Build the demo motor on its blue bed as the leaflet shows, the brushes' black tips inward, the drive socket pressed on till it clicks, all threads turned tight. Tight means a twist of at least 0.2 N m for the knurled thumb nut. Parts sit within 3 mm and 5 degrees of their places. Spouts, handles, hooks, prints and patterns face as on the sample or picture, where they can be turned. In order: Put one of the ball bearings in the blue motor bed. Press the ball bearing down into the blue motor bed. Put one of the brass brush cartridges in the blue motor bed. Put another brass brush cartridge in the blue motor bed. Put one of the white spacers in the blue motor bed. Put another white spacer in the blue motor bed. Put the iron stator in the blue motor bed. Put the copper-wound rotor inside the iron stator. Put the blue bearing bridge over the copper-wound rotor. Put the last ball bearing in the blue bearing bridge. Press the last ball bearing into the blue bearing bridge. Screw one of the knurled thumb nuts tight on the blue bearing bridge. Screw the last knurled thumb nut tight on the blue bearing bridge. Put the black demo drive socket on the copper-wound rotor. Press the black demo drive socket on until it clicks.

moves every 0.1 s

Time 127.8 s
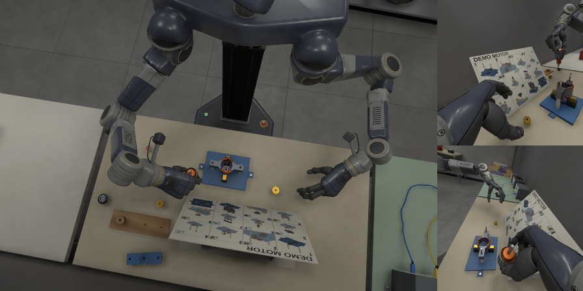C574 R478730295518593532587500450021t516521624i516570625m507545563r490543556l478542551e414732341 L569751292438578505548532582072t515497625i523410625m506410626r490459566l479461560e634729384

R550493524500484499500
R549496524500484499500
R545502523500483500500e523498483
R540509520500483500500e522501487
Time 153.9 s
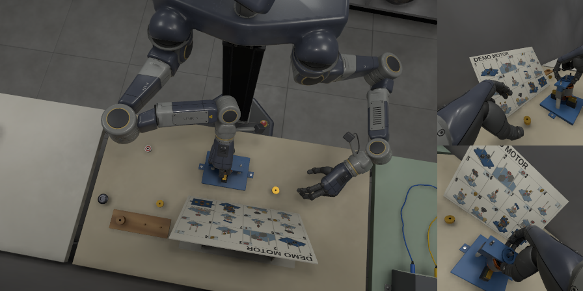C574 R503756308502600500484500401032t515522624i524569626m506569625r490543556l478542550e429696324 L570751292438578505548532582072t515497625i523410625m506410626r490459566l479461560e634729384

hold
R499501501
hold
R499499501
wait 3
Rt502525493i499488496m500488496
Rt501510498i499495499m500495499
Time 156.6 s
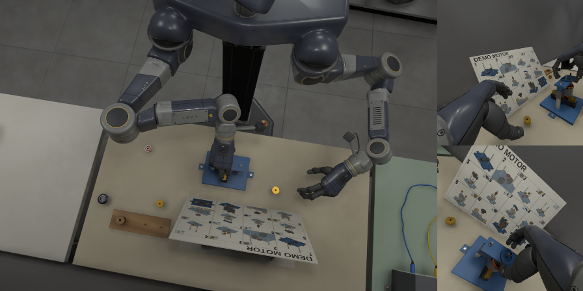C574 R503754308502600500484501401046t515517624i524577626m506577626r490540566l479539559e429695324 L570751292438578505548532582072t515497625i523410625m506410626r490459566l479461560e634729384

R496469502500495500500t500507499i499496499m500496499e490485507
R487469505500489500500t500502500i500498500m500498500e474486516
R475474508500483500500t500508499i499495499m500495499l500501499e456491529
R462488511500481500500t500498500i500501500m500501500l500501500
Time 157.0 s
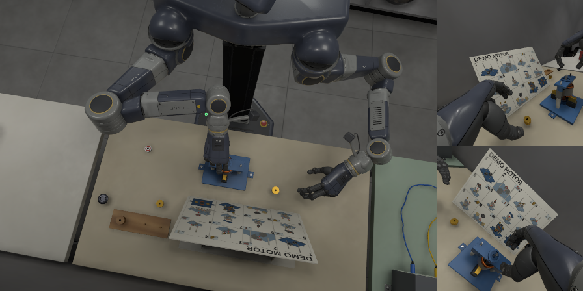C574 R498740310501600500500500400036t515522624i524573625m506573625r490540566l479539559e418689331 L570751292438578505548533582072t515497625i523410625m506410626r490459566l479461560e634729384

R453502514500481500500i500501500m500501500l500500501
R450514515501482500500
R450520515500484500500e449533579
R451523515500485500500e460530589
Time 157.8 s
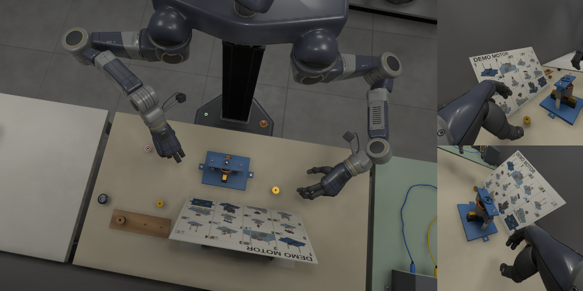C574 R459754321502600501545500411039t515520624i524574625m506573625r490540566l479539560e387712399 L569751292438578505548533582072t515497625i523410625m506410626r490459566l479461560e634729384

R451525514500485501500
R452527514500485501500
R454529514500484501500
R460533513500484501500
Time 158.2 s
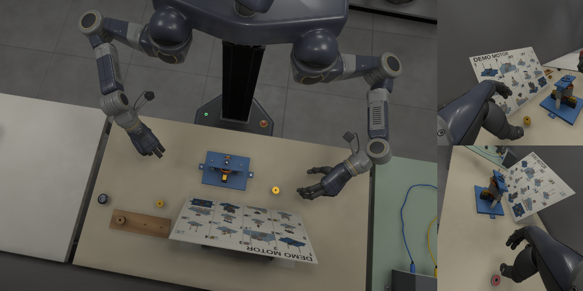C574 R436767328501600500566500425039t515520624i524574625m506573625r490540566l479539560e394720419 L569751292438578505548532582072t515497625i523410625m506410626r490459566l479461560e634729384

R468535510500485501500e507514507
R481529506500489501500e503509500
R493521503e502507499
R500511501
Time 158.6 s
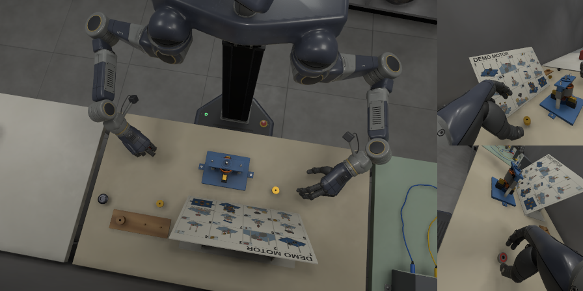C574 R427780330501600501577500436039t515520624i524574625m506573625r490540566l479539560e396726421 L569751292438578505548532582072t515497625i523410625m506410626r490459566l479461560e634729384

hold
hold
R500499501
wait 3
R501499501
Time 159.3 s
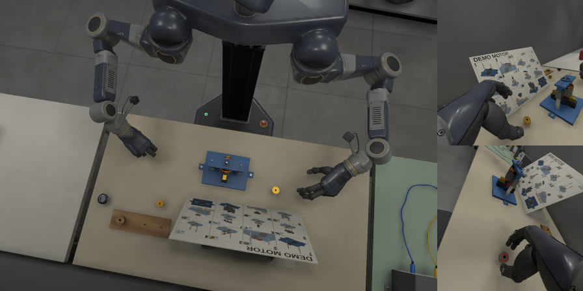C574 R427781330500600501577500436039t515520624i524574625m506573625r490540566l479539560e396726421 L569751292438578505548532582072t515497625i523410625m506410626r490459566l479461560e634729384

hold
hold
hold
R499505500499499500500
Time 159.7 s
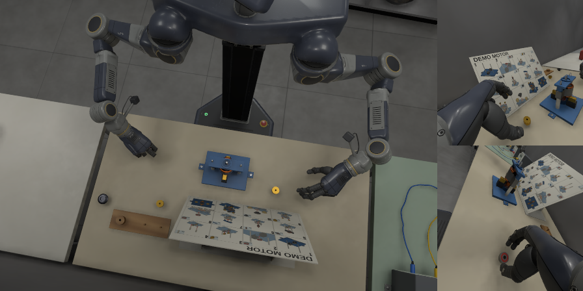C574 R427781330500600500577500436039t515520624i524574625m506573625r490540566l479539560e396726421 L569751292438578505548532582072t515497625i523410625m506410626r490459566l479461560e634729384

R498510500
R499511500
R500509500
R500505501
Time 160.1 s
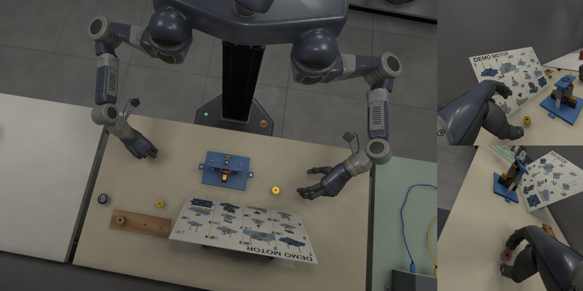C574 R426786330500600500577500437039t515520624i524574625m506573625r490540566l479539560e397728420 L569751292438578505548532582072t515497625i523410625m506410626r490459566l479461560e634729384

hold
hold
Rt500504500i500496500m500495500
hold
R500500502500501500500t500504500i500495500m500495500
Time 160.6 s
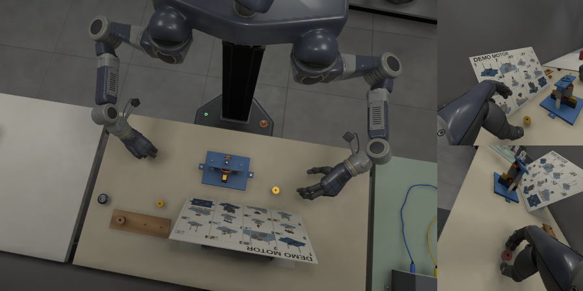C574 R426786330500600500577500437033t515522624i524571625m506570625r490540566l479539560e397729420 L569751292438578505548532582072t515497625i523410625m506410626r490459566l479461560e634729384

Rt500503500i500495500m500495500
Rt500503500i500495500m500495500
Ri500495500m500495500
Rt500503500i500495500m500495500
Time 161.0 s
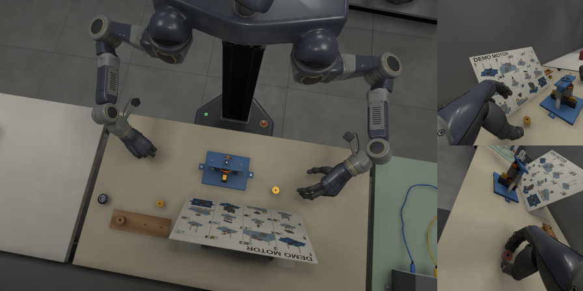C574 R427786330500600500577500436024t515525624i524565625m506564625r490540566l479539560e397729421 L569751292438578505548532582072t515497625i523410625m506410626r490459566l479461560e634729384

Rt500503500i500495500m500495500
Rt499499500i500495500m500499500
R500500501i500495500m500501500
Rt500502500i500499500m500498500
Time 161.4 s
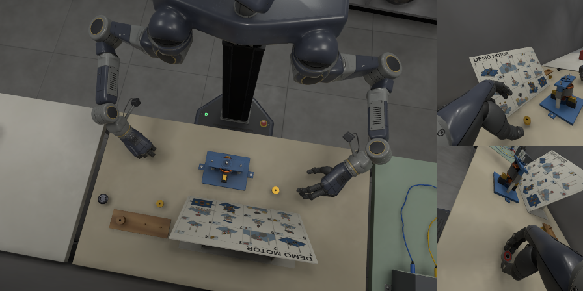C574 R427786330500600500577500436022t515525624i524561626m506562626r490540566l479539560e397729421 L569751292438578505548532582072t515497625i523410625m506410626r490459566l479461560e634729384

Rt501508499i500499499m500496499r500501499l500500499
Rt502513498i499497499m500494498r500500497l501500497
Rt501511498i499496499
R500499501t501511497i499494498m500494497r500500497l501501497
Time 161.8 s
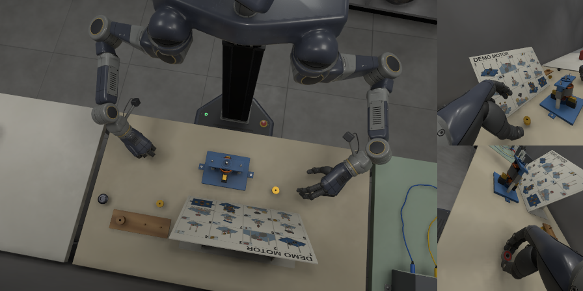C574 R427785330500600500577500436019t516527624i524561626m506561626r490540563l479539558e397729421 L569751292438578505548532582072t515497625i523410625m506410626r490459566l479461560e634729384

R500492501t501512497m499493497r500500497l501500497
R502485500r500500497
R511480496500501501500r500500497l500500498
R522477490499503502500m500494498r500500497l500500498e490486487
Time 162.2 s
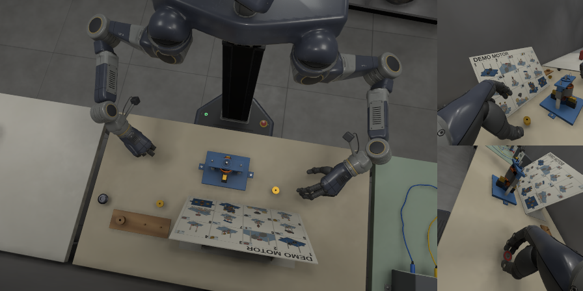C574 R427781330500600500577500436018t515527624i524560625m506560625r490540560l480539555e396726420 L569751292438578505548532582072t515497625i523410625m506410626r490459566l479461560e634729384

R533475485499505503500
R540474482499506504500r500501498l500501498
R543473480500507504500
R543473480500507504500
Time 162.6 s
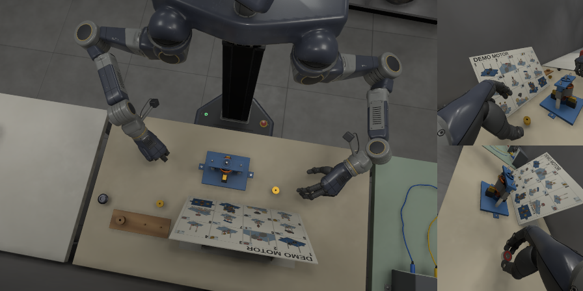C574 R442771323495600499572503430018t515527624i524560625m506560625r491540557l479540552e389719405 L569751292438578505548532582072t515497625i523410625m506410626r490459566l479461560e634729384

R543474481499507504500r499501499l500501499
R543474481499507503500e498480434
R543473481500507503500e506477428
R543473480500507503500r500502499l500501499e514474427
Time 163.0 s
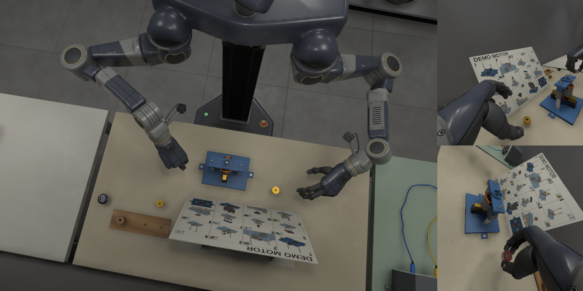C574 R463757312488599500563508423018t515527624i524560625m506560625r490541556l478541551e388711376 L569751292438578505548532582072t515497625i523410625m506410626r490459566l479461560e634729384

R543474480500507503500
R543474480500507504500
R543473480500507504500
R544473482500507503500e543473446
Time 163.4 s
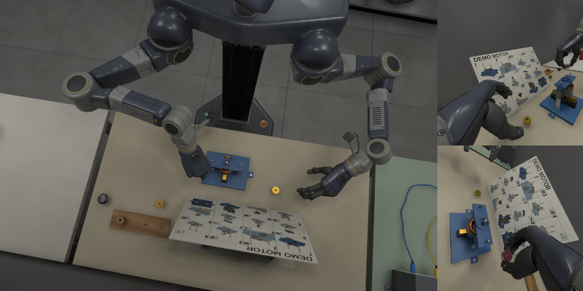C574 R479747304483598502555511417018t515527624i524560625m506560625r490543556l478542551e401699347 L569751292438578505548532582072t515497625i523410625m506410626r490459566l479461560e634729384

R544473490e541476458
R542474499499500498500e534482471
R533481514498495492500e516497488
R523491525498490488500e496511502
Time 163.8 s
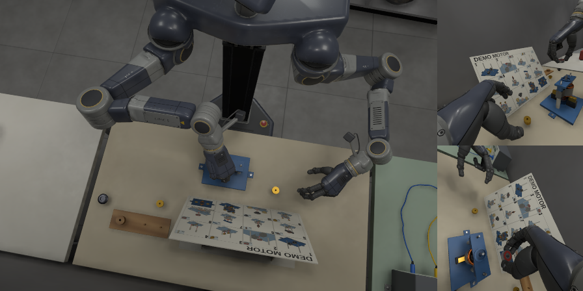C574 R498736300483599502552511415018t515527624i524560625m506560625r490543556l478542550e414692334 L570751292438578505548532582072t515497625i523410625m506410626r490459566l479461560e634729384

R511510522499489488500
R503524513500491489500
R501526506500494493500
R500520503
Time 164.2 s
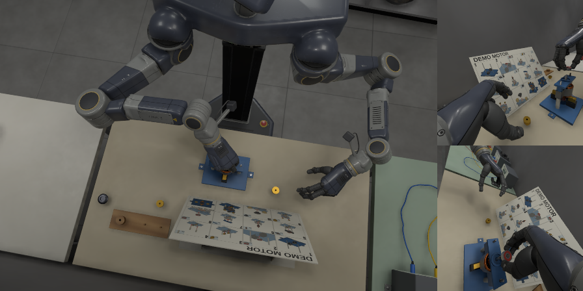C574 R503743308500600499565500424018t515527624i524560625m506560625r490543556l478542550e408704338 L569751292438578505548532582072t515497625i523410625m506410626r490459566l479461560e634729384

R500510502
R500503502
hold
hold
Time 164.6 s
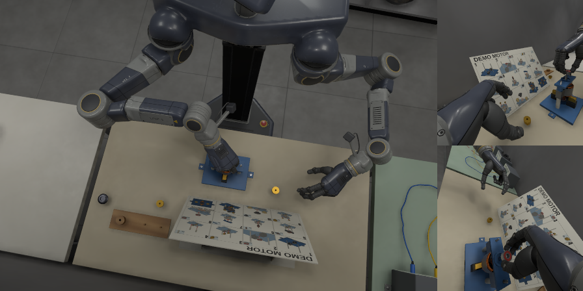C574 R504746308500600499565499424018t515527624i524560625m506560625r490543556l478542550e408706338 L570751292438578505548532582072t515497625i523410625m506410626r490459566l479461560e634729384

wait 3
R499499501
hold
hold
R500502501500500501500
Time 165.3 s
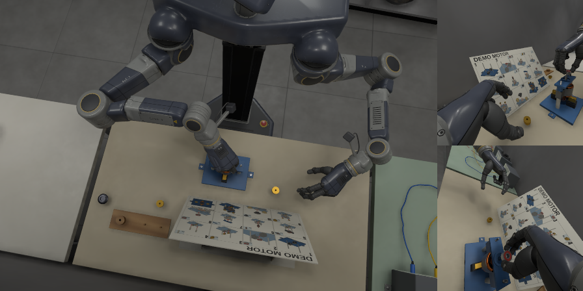C574 R503746308500600499565499424018t515527624i524560625m506560625r490543556l478542550e408706338 L570751292438578505548532582072t515497625i523410625m506410626r490459566l479461560e634729384

R500504501
R500505502
R500504502
R499503501
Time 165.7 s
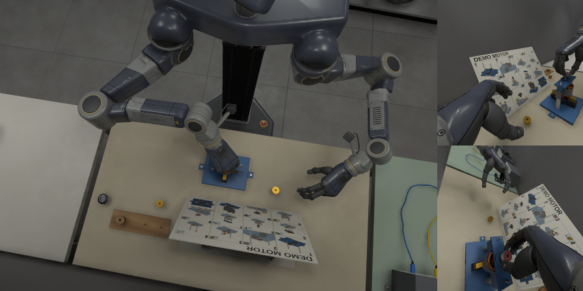C574 R504748308499600500565500424018t515527624i524560625m506560625r490543556l478542550e409706338 L570751292438578505548532582072t515497625i523410625m506410626r490459566l479461560e634729384

R499503501
R499504501e499498501
R500504502e500498500
R499503501
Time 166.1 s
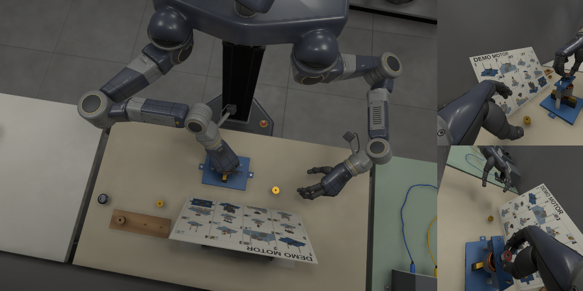C574 R504749308499600499565500424018t515527624i524560625m506560625r490543556l478542550e408706338 L570751292438578505548533582072t515497625i523410625m506410626r490459566l479461560e634729384

R499502501
hold
hold
R499503502499500501500
R499504502
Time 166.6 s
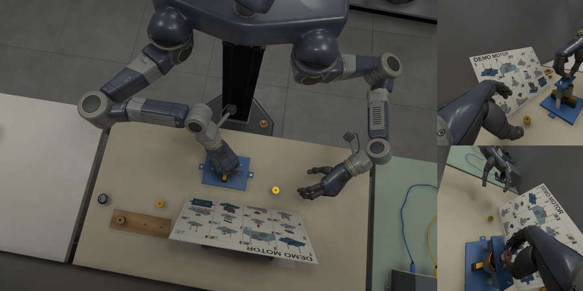C574 R504750308499600499565500424018t515527624i524560625m506560625r490543556l478542550e409706338 L569751292438578505548532582072t515497625i523410625m506410626r490459566l479461560e634729384

R499505502
R499506502
R499506501
R499506501
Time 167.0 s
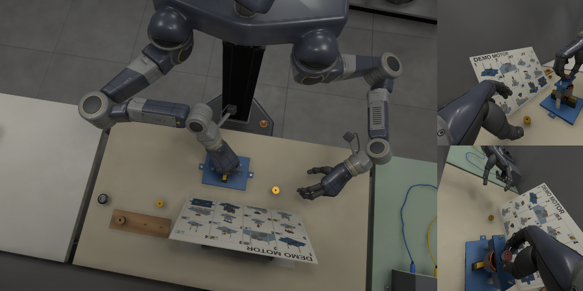C574 R504751308499600498565500424018t515527624i524560625m506560625r490543556l478542550e409707338 L570751292438578505548532582072t515497625i523410625m506410626r490459566l479461560e634729384

R499506502
R499506502
hold
hold
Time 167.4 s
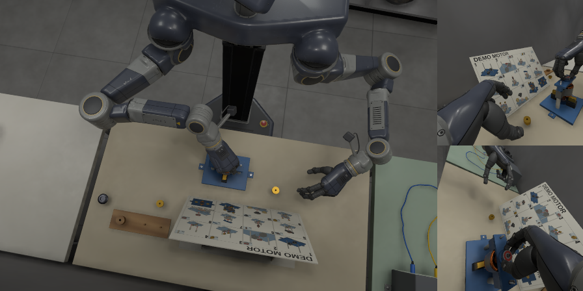C574 R504752308499600498565499424018t515527624i524560625m506560625r490543556l478542550e409708338 L570751292438578505548532582072t515497625i523410625m506410626r490459566l479461560e634729384

R498502501t500510498i499496499m500496499
R498501501t500503500i500499500m500499500
Rt500499500i500501500m500501500
R499500501t500498500i500502500m500502500
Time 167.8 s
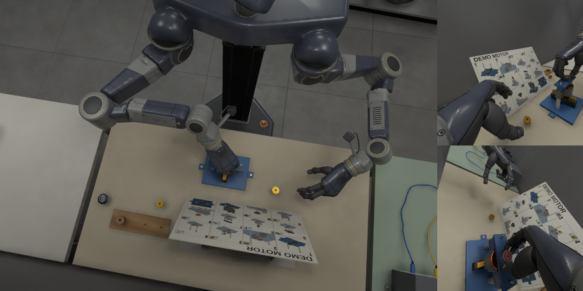C574 R504752308499600498565500424021t515525625i524561625m506561625r490543556l478542550e408708338 L570751292438578505548532582072t515497625i523410625m506410626r490459566l479461560e634729384

R499498502t500497500i500503500m500503500
R499495502t500496500i500504500m500504500
R499492501t500496500i500508500m500509500r500498504l500498504
R500492501t500499500m500507500l500499503
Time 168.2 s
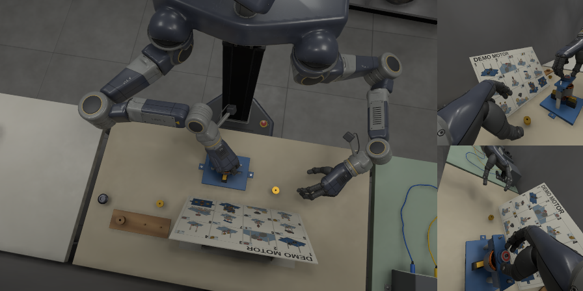C574 R503750308498600498565500424032t515521625i524568625m506568625r490542558l478541553e409707338 L569751292438578505548532582072t515497625i523410625m506410626r490459566l479461560e634729384

Rt500501500r500498507l501498505
Rl501499502
R499499501r500500504l500500502
Rr500500502l500500502
Rt500505500i500496500m500496500r500500503l500499504
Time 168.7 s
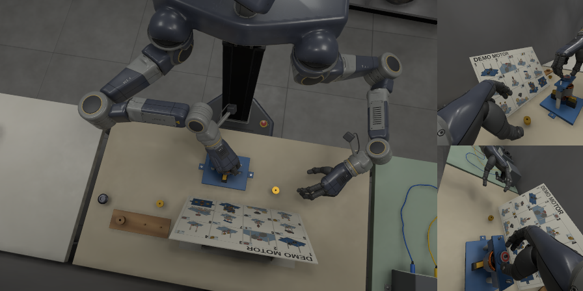C574 R504749308498600499565500424033t515523625i524570625m506570625r490540564l478540556e409706338 L570751292438578505548532582072t515497625i523410625m506410626r490459566l479461560e634729384

R498499501t500513500i500488500m500488500
R498498502t500513500i500488500m500488500
R498498502t500504499i499498499m500499499
Rt500510497i499495498m500496498r500500498l501501499
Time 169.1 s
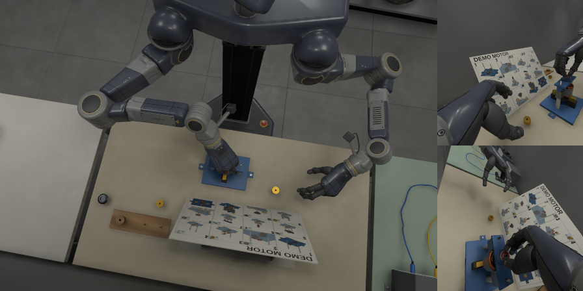C574 R503749309499600498565500424010t515534625i524559626m506560625r490540566l478539560e408706338 L570751292438578505548532582072t515497625i523410625m506410626r490459566l479461560e634729384

R499500501t500503499i500498500m500498500r500500499l501500500
Rt501510497i499493499m500493499r500500498l500500499
Rt501514495i499492498m500492497r500500497l500500497
Rt502516494i498491497m500492496l501500497
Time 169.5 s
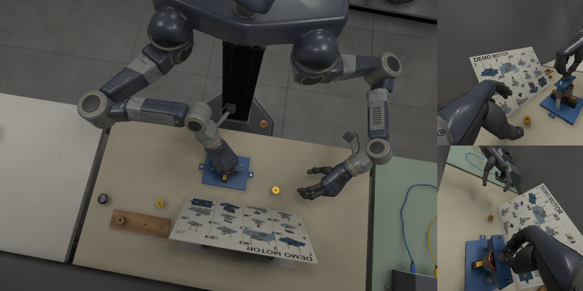C574 R503749308498600498565500424000t516544621i523554624m506554623r490540564l479539558e408706338 L570751292438578505548532582072t515497625i523410625m506410626r490459566l479461560e634729384

R500503501t499494502i500502501m500502501r500500502l500500501
R500506501t499493502i500501501m500502502r500500501l500500501
R499509502t499490504i501503501m500504503r500500502l500500502
R498511502t500490504r500500502l500500502
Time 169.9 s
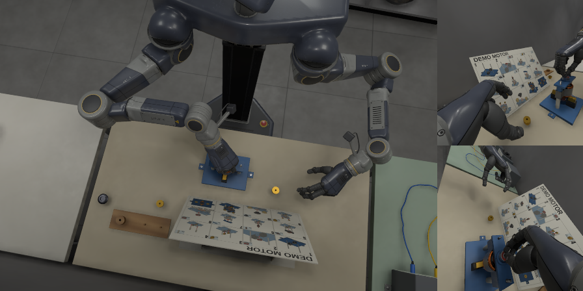C574 R503749308499600498565499424000t515545621i523556625m506556625r490540564l479539558e408707338 L570751292438578505548533582072t515497625i523410625m506410626r490459566l479461560e634729384

R498512501t500488505
Rt501485505
R498512501t501483506
Rt501481506
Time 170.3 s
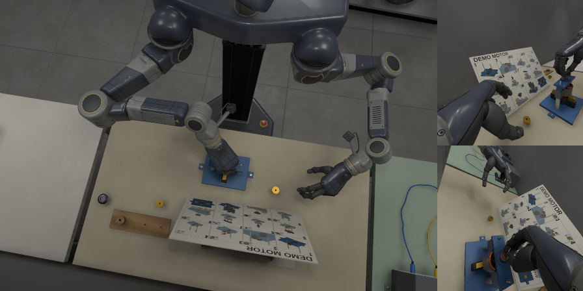C574 R504749308499600497565498424000t514545622i524557625m506557626r490540566l478539560e408707338 L569751292438578505548533582072t515497625i523410625m506410626r490459566l479461560e634729384

R497512501t502480506
R496508502t502479505
R495504502t503479504e498497502
R496504501t502479504
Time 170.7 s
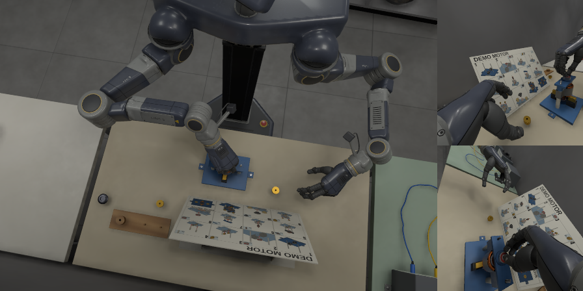C574 R503749308499600498565499424002t515541624i524557625m506557626r490540566l478539560e408706338 L570751292438578505548533582072t515497625i523410625m506410626r490459566l479461560e634729384

R498502500t501490501
R500500501t499508498
R501500501t499513497
R501500502t499511498
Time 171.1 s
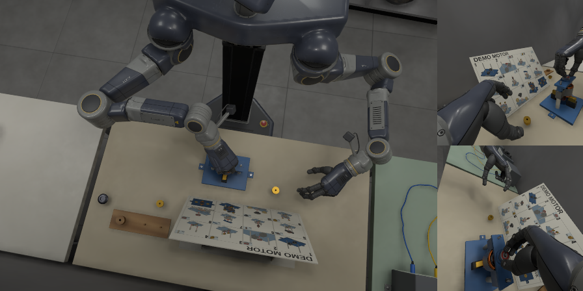C574 R503750308499600499565500424011t516531626i524557625m506557625r490540566l478539560e408706338 L569751292438578505548532582072t515497625i523410625m506410626r490459566l479461560e634729384

R501500502
R501500503
R499500503
R498500503
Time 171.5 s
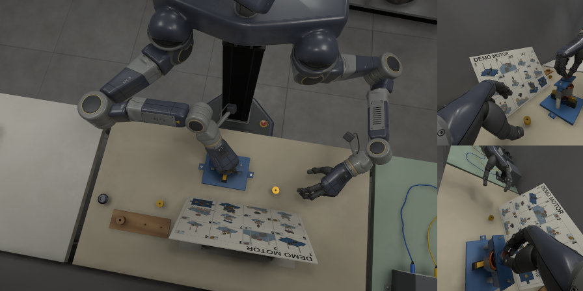C574 R503750309498600499565500424006t515536625i524557625m506557625r490540566l478539560e408706338 L570751292438578505548532582072t515497625i523410625m506410626r490459566l479461560e634729384

R497500502m500501500
R498503501i500499500
R499507500
R499509500
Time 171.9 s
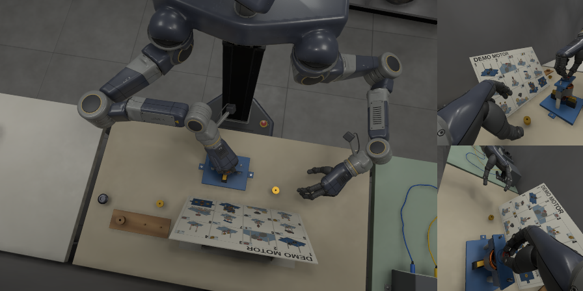C574 R503751309499600498565499424006t515536625i524557626m506557625r490540566l478539560e408707338 L570751292438578505548533582072t515497625i523410625m506410626r490459566l479461560e634729384

R499509501
R499507501m500501501
Rt499501499
hold
hold
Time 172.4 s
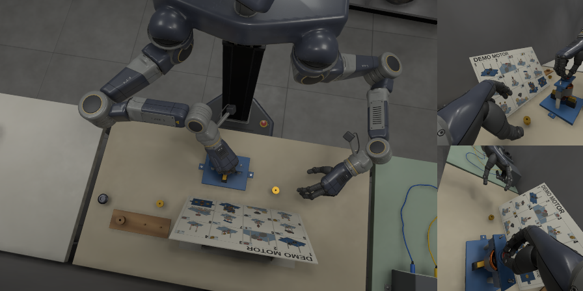C574 R503751309499600498565499424006t515535624i524556625m506556624r490540566l478539560e408708338 L569751292438578505548533582072t515497625i523410625m506410626r490459566l479461560e634729384

hold
R498502501501501501500t500499500i500505500m501506502
R498496501m501507502
R498485501t500498500i500505500m501507502
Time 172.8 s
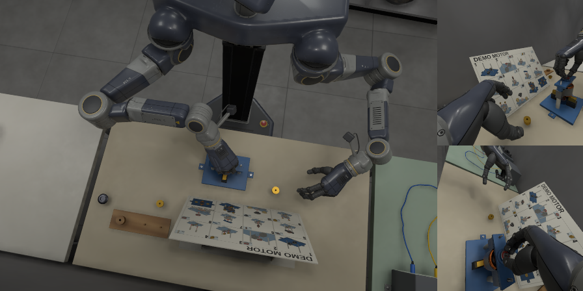C574 R503750308498600499565500424011t515535624i524560625m507561626r490540566l478539560e408707338 L569751292438578505548532582072t515497625i523410625m506410626r490459566l479461560e634729384

R499475501500501500500i500502500m500503500e500484498
R499477502499502500500i500500501m499499499e501484498
R499485502i500499500m499498499
R499493501500501500500m500498500
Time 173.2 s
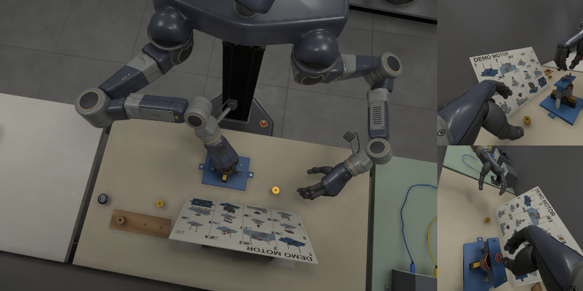C574 R503742309498600498563500423013t515534624i524561626m506562625r490540566l478539560e409702337 L570751292438578505548533582072t515497625i523410625m506410626r490459566l479461560e634729384

hold
hold
hold
R500499502
Rt500495501i500507502m499497497
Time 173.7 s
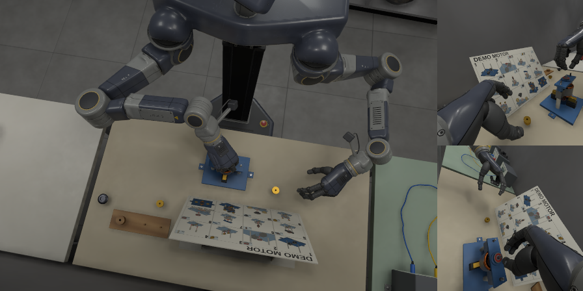C574 R503742308498600498563500422012t515534624i524560625m507561625r490540566l478539560e409701337 L570751292438578505548532582072t515497625i523410625m506410626r490459566l479461560e634729384

Rt499481503i498522504m499486485
Rt500466502i495535501m499482467
Rt500462498i495535497m499489460
Rt501472496i494523495m500497470
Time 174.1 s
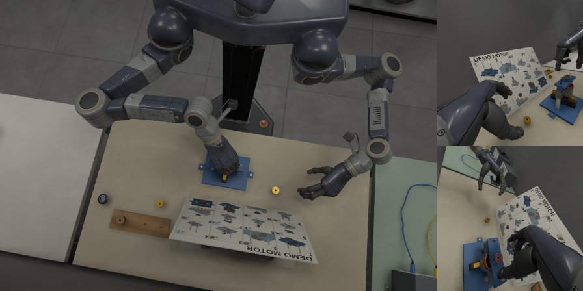C574 R503742308498600498563500422052t515502626i520595627m505542592r490540566l478539560e409701337 L570751292438578505548532582072t515497625i523410625m506410626r490459566l479461560e634729384

Ri495511497m501501483
hold
hold
R493502498499501498500t500508501i500496501
